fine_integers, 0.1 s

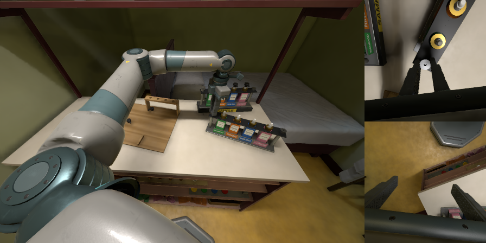R 439 -284 258, 0 0 -100, 0 100 0, 128. L 641 193 130, 0 0 -100, -69 -72 0, 23. Base. Head 34 44. Camera 124 45 554, 59 40 -70, 56 -83 0
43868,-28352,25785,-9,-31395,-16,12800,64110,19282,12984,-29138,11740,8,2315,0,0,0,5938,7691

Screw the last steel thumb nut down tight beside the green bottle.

43835,-28347,25797,-7,-31396,0,12800,64090,19273,12988,-23819,20485,24,1368,-5,-5,-4,5931,7690
